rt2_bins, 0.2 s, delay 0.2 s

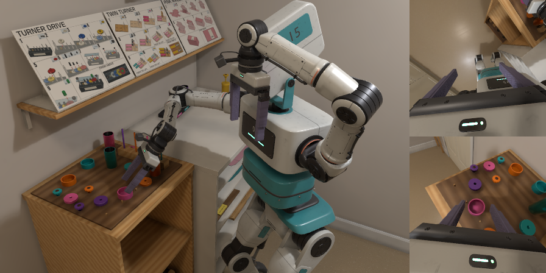R 566 -235 64, 64 -7 -77, -10 -100 0, 76. L 275 133 425, 0 0 -100, 0 -100 0, 128. Base. Camera 755 893 876, -37 -80 -48, -91 42 0

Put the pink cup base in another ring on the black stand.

0 130 128 124 128 128 128 104 128 128 128 128 128 128 0 128 128 128
